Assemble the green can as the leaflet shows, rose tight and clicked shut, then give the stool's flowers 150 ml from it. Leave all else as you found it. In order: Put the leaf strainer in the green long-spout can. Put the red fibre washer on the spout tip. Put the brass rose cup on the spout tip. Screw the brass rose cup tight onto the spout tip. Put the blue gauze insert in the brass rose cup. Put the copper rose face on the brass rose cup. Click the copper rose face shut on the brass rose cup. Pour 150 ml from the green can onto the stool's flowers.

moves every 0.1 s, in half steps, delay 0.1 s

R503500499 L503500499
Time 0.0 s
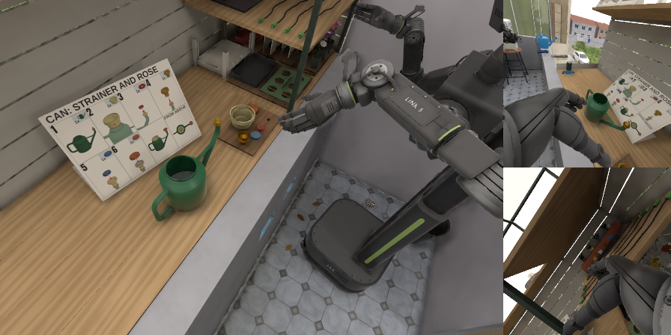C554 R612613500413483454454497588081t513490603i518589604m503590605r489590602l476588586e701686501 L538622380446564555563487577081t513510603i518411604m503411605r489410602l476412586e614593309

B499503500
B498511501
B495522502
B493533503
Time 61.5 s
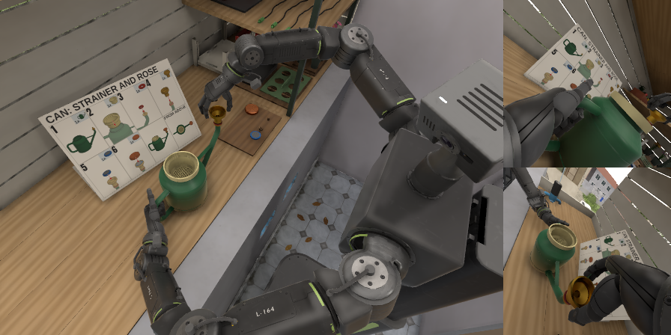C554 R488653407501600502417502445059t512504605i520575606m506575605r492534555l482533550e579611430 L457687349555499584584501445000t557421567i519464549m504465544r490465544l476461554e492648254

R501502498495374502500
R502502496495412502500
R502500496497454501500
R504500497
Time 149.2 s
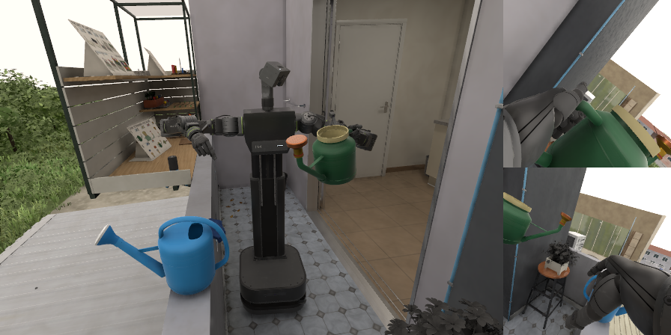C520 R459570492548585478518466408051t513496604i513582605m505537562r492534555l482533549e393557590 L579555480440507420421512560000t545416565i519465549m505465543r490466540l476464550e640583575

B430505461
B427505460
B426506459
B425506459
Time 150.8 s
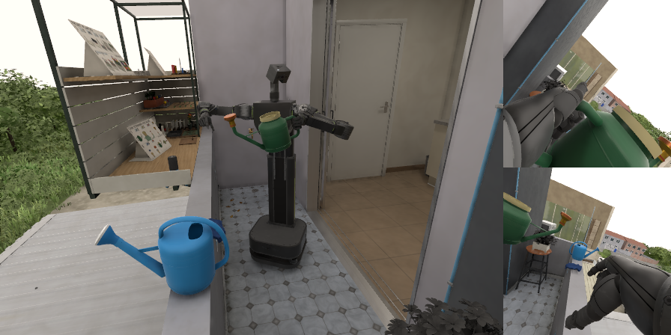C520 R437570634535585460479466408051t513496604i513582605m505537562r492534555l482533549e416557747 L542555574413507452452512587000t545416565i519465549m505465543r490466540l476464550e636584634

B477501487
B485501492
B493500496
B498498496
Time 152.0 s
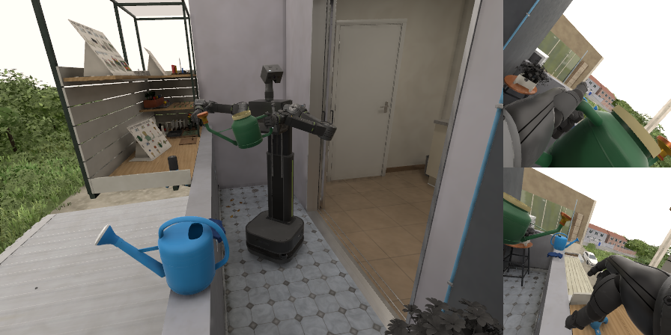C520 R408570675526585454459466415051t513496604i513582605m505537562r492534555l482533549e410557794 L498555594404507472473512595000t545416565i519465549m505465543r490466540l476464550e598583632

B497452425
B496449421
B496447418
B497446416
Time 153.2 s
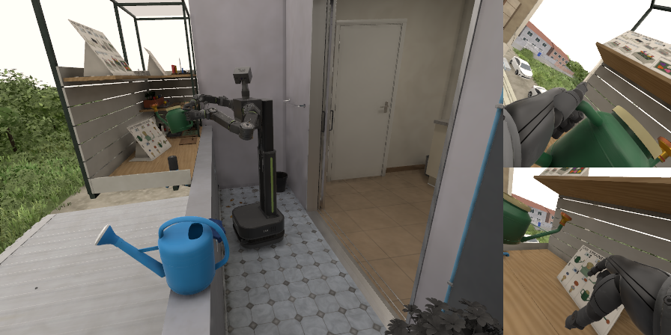C520 R358570820491585448415466460051t513496604i513582605m505537562r492534555l482533549e434557910 L377555701408507538539512591000t545416565i519465549m505465543r490466540l476464550e479584667

L505496496 B499469452
B499475461
B499481470
B500487480
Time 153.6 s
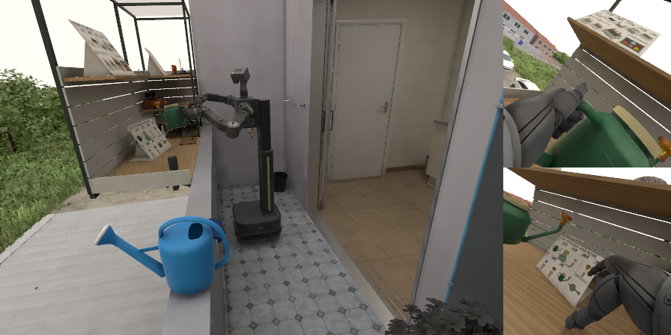C520 R361570851484585449410466471051t513496604i513582605m505537562r492534555l482533549e446557928 L363555730414507550550513585000t545416565i519465549m505465543r490466540l476464550e462584681

B500494490
L505498496503500503500
hold
hold
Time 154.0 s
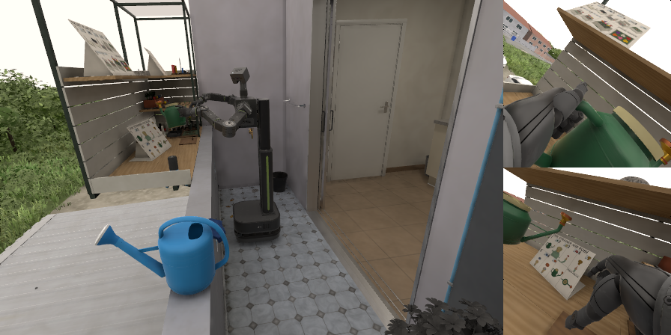C520 R362570856483585450410466474051t513496604i513582605m505537562r492534555l482533549e448557930 L361555735415507552553513584000t545416565i519465549m505465543r490466540l476464550e459584683

hold
hold
L503496501506500504500
hold
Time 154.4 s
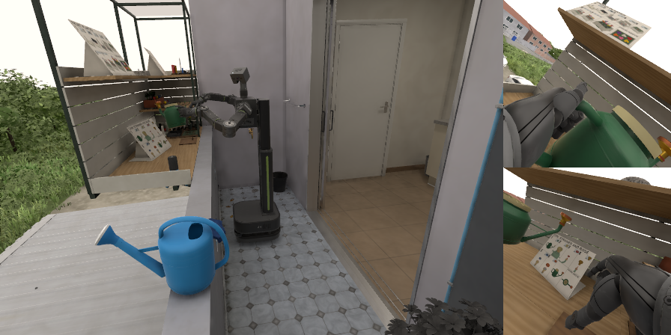C520 R362570856483585450410466474051t513496604i513582605m505537562r492534555l482533549e448557930 L361555735415507552553513584000t545416565i519465549m505465543r490466540l476464550e459584683

hold
L504496500503500503500
hold
hold
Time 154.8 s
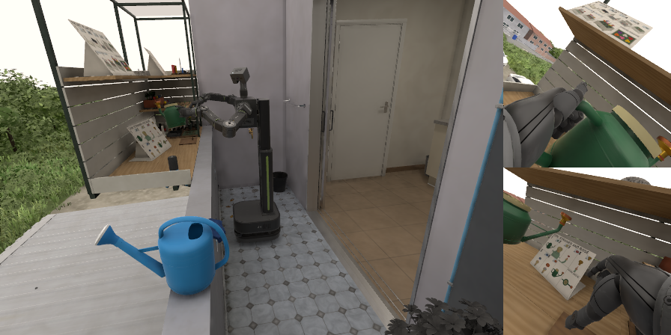C520 R362570856483585450410466474051t513496604i513582605m505537562r492534555l482533549e448557930 L361555735415507552553512584000t545416565i519465549m505465543r490466540l476464550e460584683

hold
hold
hold
hold
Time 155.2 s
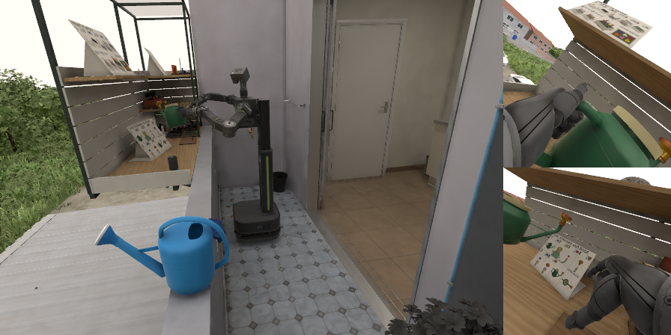C520 R362570856483585450410466474051t513496604i513582605m505537562r492534555l482533549e448557930 L361555735415507552553512584000t545416565i519465549m505465543r490466540l476464550e460583683

hold
hold
hold
hold
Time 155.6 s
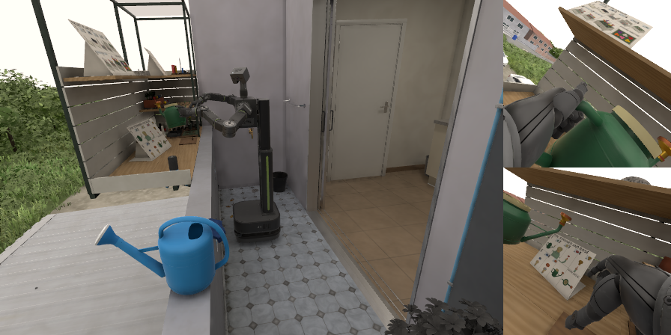C520 R362570856483585450410466474051t513496604i513582605m505537562r492534555l482533549e448557930 L361555735415507552553512584000t545416565i519465549m505465543r490466540l476464550e460583683

hold
hold
hold
hold
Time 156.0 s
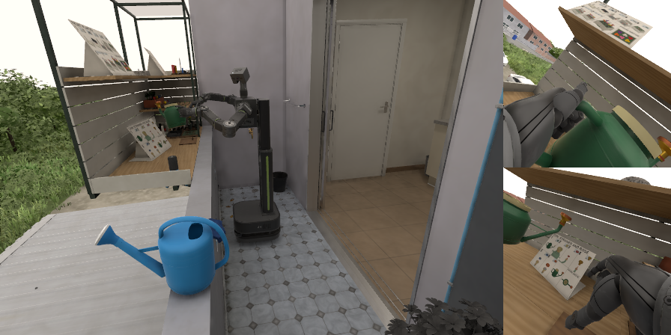C520 R362570856483585450410466474051t513496604i513582605m505537562r492534555l482533549e448557930 L361555735415507552553512584000t545416565i519465549m505465543r490466540l476464550e460583683

hold
hold
hold
hold
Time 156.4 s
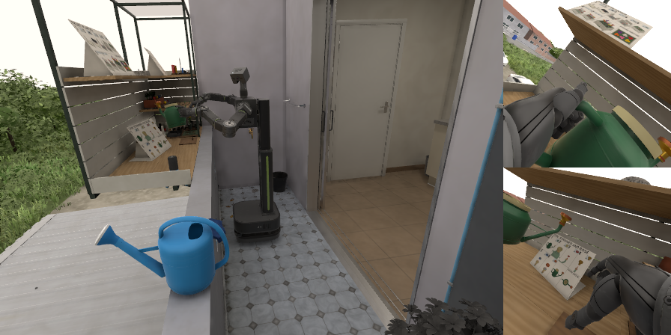C520 R362570856483585450410466474051t513496604i513582605m505537562r492534555l482533549e448557930 L361555735415507552553512584000t545416565i519465549m505465543r490466540l476464550e460583683

hold
hold
hold
hold
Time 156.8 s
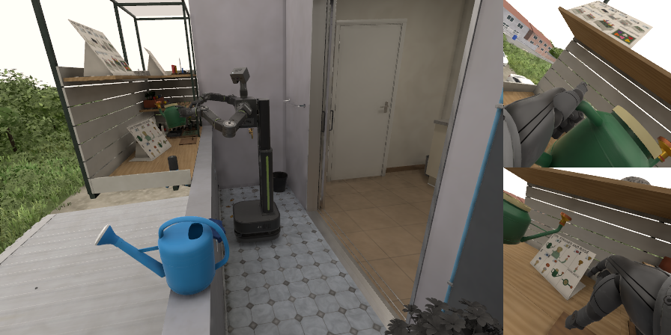C520 R362570856483585450410466474051t513496604i513582605m505537562r492534555l482533549e448557930 L361555735415507552553512584000t545416565i519465549m505465543r490466540l476464550e460583683

hold
hold
hold
hold
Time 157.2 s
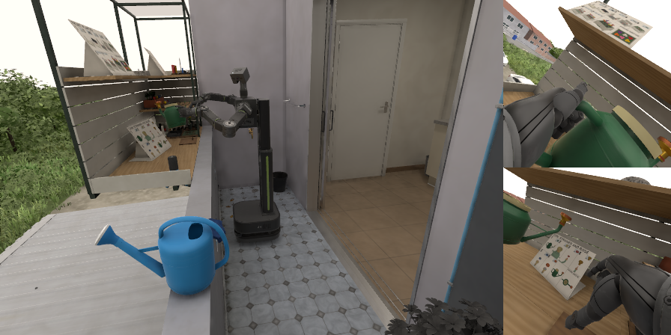C520 R362570856483585450410466474051t513496604i513582605m505537562r492534555l482533549e448557930 L361555735415507552553512584000t545416565i519465549m505465543r490466540l476464550e460583683

hold
L489530511507514506500
L477564523510528509500
L466590532511540511500
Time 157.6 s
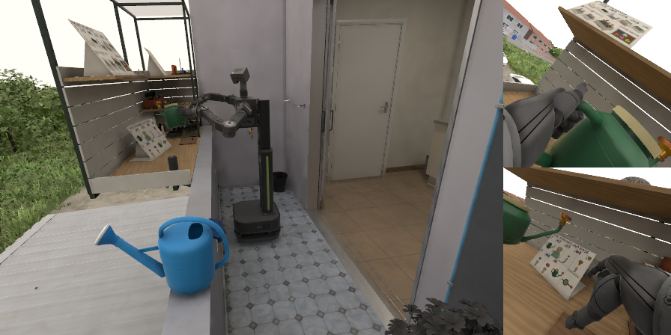C520 R362570856483585450410466474051t513496604i513582605m505537562r492534555l482533549e448557930 L360558736417506556556512582000t545416565i519465549m505465543r490466540l476464550e460586683

L465596534511544511500e511572526
L466596534511544511500e504580535
L466598534513544510500e496578541
L470598532513544510500e488564540
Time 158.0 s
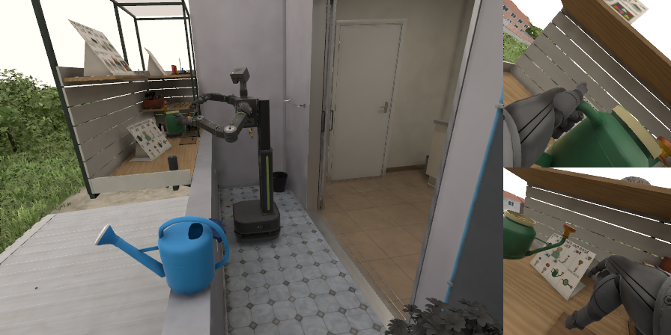C520 R362570856483585450410466474051t513496604i513582605m505537562r492534555l482533549e448557930 L353574743434500575574511566000t545416565i519465549m505465543r490466540l476464550e461597688

L473600529513542510500e482554540
L480596526512536508500e484552539
L490596522512528504500e488554544
L495590515515522505500e494554544
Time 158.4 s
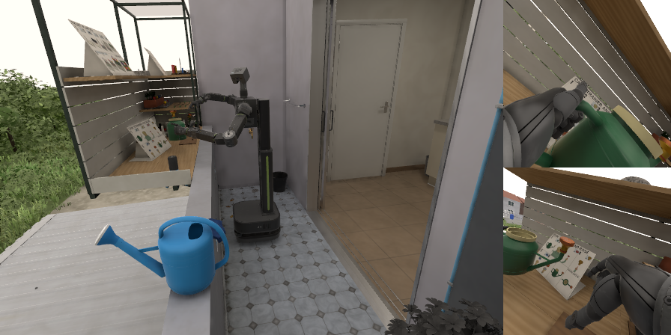C520 R362570856483585450410466474051t513496604i513582605m505537562r492534555l482533549e448557930 L349591748453495588588511547000t545416565i519465549m505465543r490466540l476464550e458605694

L499588509516516508500e498556546
L504584505515514505500e498548542
L507582506514514503500e497542540
L506566504513510501500e497532534
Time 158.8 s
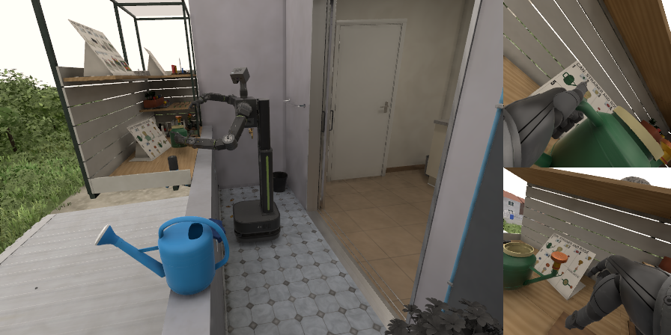C520 R362570856483585450410466474051t513496604i513582605m505537562r492534555l482533549e448557930 L349607749463488592592511538000t545416565i519465549m505465543r490466539l476464550e458613701

L506548504e498524527
L503530503506504500500e500516520
L503522501e500512515
L502516499e500510511
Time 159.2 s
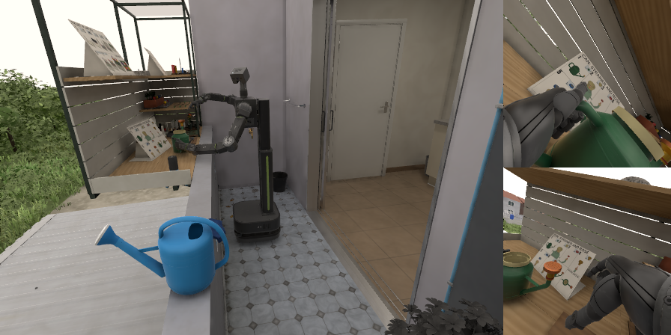C520 R362570856483585450410466474051t513496604i513582605m505537562r492534555l482533549e448557930 L349616750467486593593510534000t545416565i519465549m505465543r490466539l476464550e457616704

L504510498504500500500e500506506
L504506498e502504504
L504506498502500499500e502502504
L503508497e502504504
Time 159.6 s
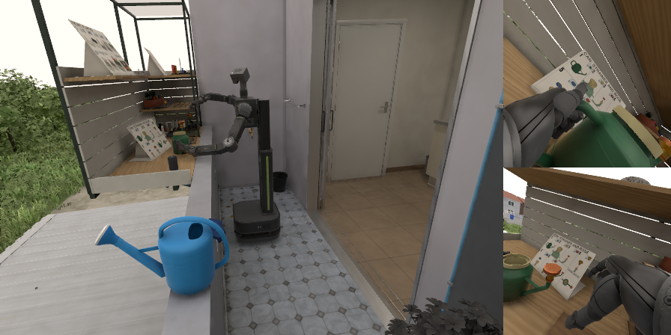C520 R362570856483585450410466474051t513496604i513582605m505537562r492534555l482533549e448557930 L349618749467486593593510534000t545416565i519465549m505465543r490466539l476464550e457616704

L503510497496500500500i500498497m500498497r499498498e502502504
L504508498t501500500i500499507m500500509r500502509l500501504
Lt506502501i500491526m500494530r500497529l499491519
Li500473537m499472547r500477545l498482524
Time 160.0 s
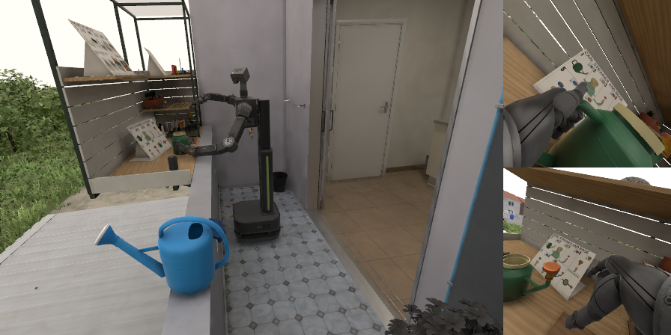C520 R362570856483585450410466474051t513496604i513582605m505537562r492534555l482533549e448557930 L350619749467488594594510534000t546416565i518465552m505467547r490468544l476465553e457616705

Lt505502501i503469531m499462540r499468539l497478520
Lt504502501i502470516m500469521r499473521
Lt505503501i499483504r499486506
Li499495500m500495501r499493501
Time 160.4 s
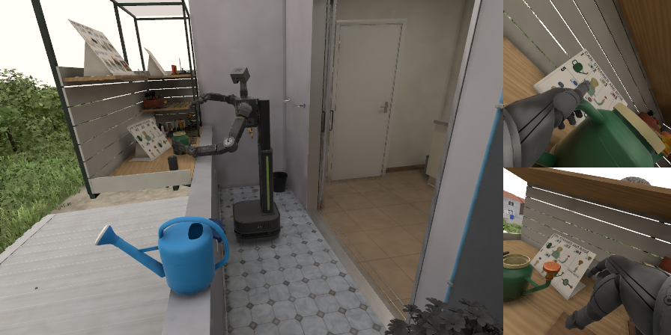C520 R362570856483585450410466474051t513496604i513582605m505537562r492534555l482533549e448557930 L350620749467488594593510534000t553419567i520432589m504432593r489440588l474444576e457616705

Lt503502501i500502499
Lt501501500r500497500
Lt499499500i500502500
hold
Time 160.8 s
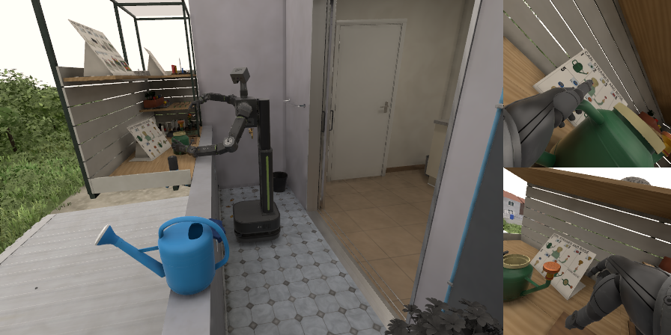C520 R362570856483585450410466474051t513496604i513582605m505537562r492534555l482533549e448557930 L350620749467488594594510534000t556421567i520432588m504430593r489435589l473443576e457616705

Lt498499500
hold
Lt499500500
Lt499500500
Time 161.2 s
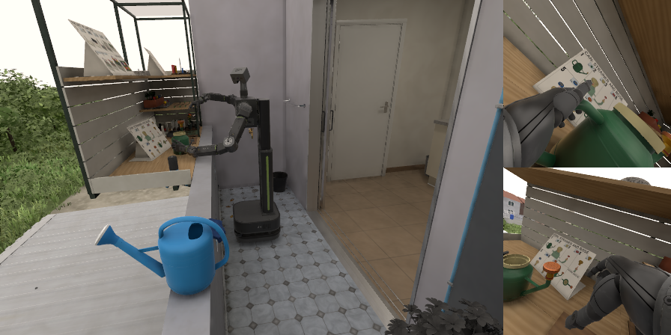C520 R362570856483585450410466474051t513496604i513582605m505537562r492534555l482533549e448557930 L350620749467488594593510534000t554420567i519432588m504430593r489434589l473443576e457616705

L500500489500494500500
L495500472500488500500
L491500458500482500500
L490498450500480500500t501500500
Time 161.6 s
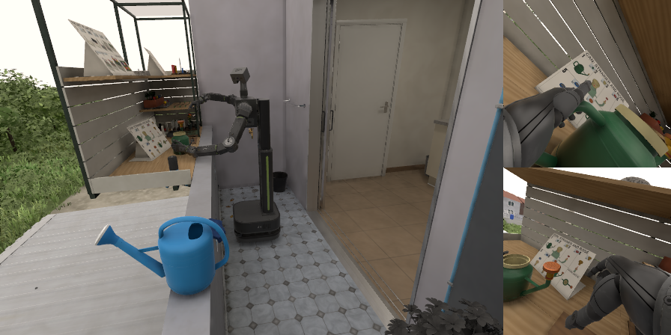C520 R362570856483585450410466474051t513496604i513582605m505537562r492534555l482533549e448557930 L349620746463488592592510538000t553420567i519432588m504430593r489434589l473443576e458617705

L496498445500476500500
L505496439502474499500
L523488436500470500500
L540478431500466500500
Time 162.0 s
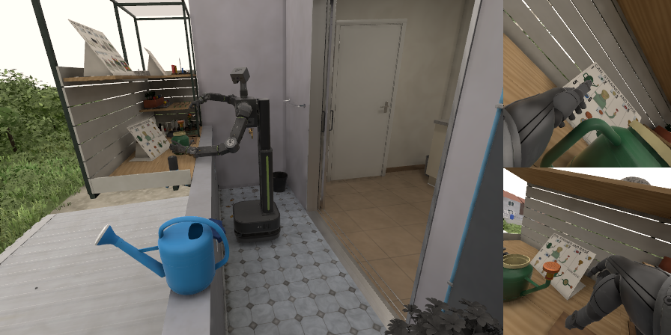C520 R362570856483585450410466474051t513496604i513582605m505537562r492534555l482533549e448557930 L348619736451488586586509551000t554420567i519432588m504429593r489434589l473443576e463619705

L561458438500472500500
L576436449
L584416463501494502500
L585410471
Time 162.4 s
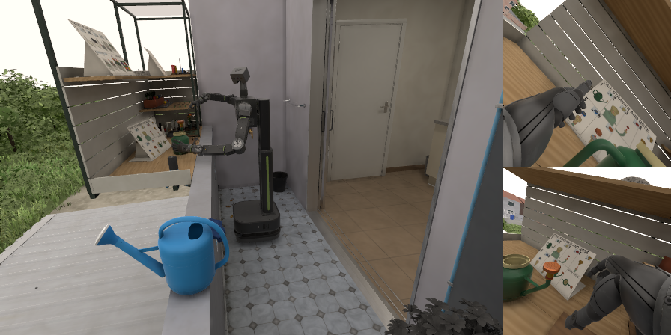C520 R362570856483585450410466474051t513496604i513582605m505537562r492534555l482533549e448557930 L357611725438489578577509563000t554420567i519432588m504429593r489434589l473443576e478618700

L566428481
hold
L513484499
hold
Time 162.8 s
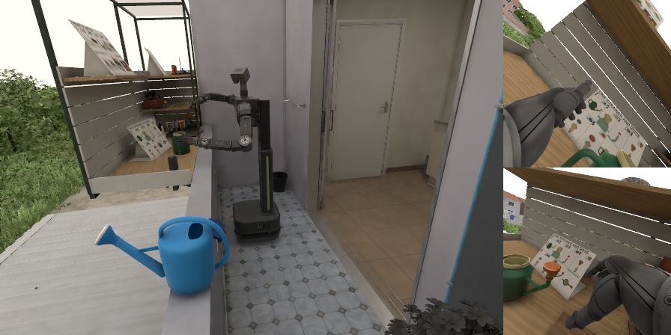C520 R362570856483585450410466474051t513496604i513582605m505537562r492534555l482533549e448557930 L367600722438488578577510563000t554420567i519432588m504429593r489434589l473443576e486613695

hold
L503500501
hold
hold
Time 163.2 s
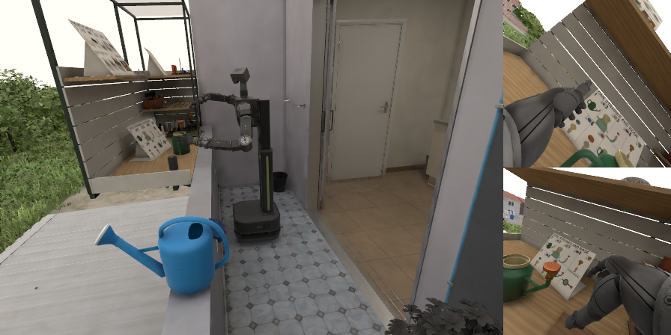C520 R362570856483585450410466474051t513496604i513582605m505537562r492534555l482533549e448557930 L367600722438488578577510563000t554420567i519432588m504429593r489434589l473443576e486613695

L500502500
hold
hold
hold
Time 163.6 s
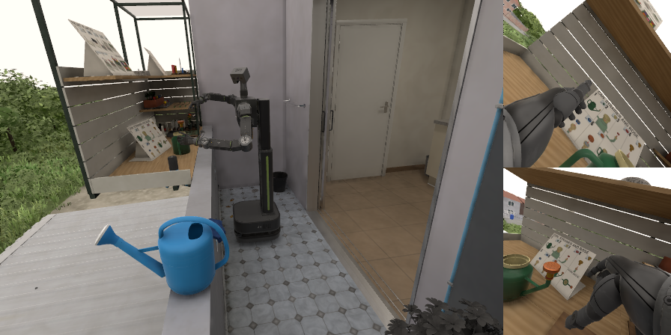C520 R362570856483585450410466474051t513496604i513582605m505537562r492534555l482533549e448557930 L367600722438488578577510563000t554420567i519432588m504429593r489434589l473443576e485613695

hold
hold
hold
hold
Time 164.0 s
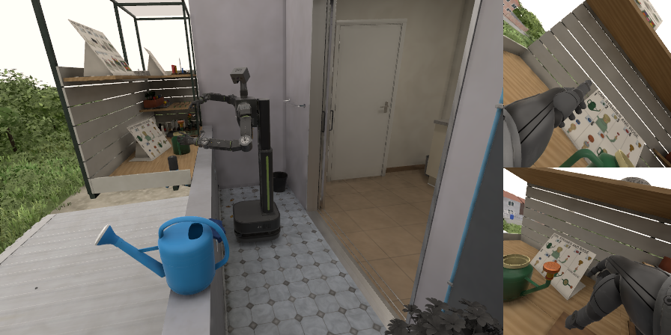C520 R362570856483585450410466474051t513496604i513582605m505537562r492534555l482533549e448557930 L367600722438488578577510563000t554420567i519432588m504429593r489434589l473443576e485613695

hold
hold
hold
hold
